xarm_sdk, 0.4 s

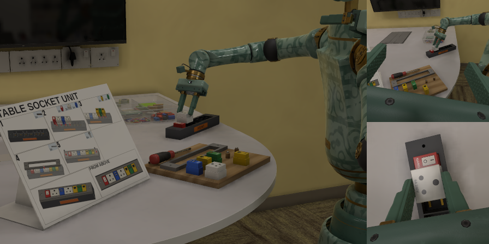R 595 -375 87, 27 44 -86, 85 -53 0, 38. L 221 306 445, 53 -85 -7, -82 -48 -30, 110. Base. Camera 608 1715 545, 0 -97 -23, -100 0 0
right.set_servo_cartesian([594.8, -374.5, 87.2, -179.7, -31.0, 57.7])
right.set_gripper_position(292)
left.set_servo_cartesian([220.6, 306.2, 445.0, -103.4, -71.8, -135.3])
left.set_gripper_position(850)
base.move(0.0, 0.0, 0.0)

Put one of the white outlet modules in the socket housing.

right.set_servo_cartesian([594.7, -374.6, 85.0, -179.8, -30.9, 57.7])
right.set_gripper_position(3)
left.set_servo_cartesian([220.3, 306.4, 445.1, -103.3, -71.8, -135.4])
base.move(0.2, 0.0, 0.0)
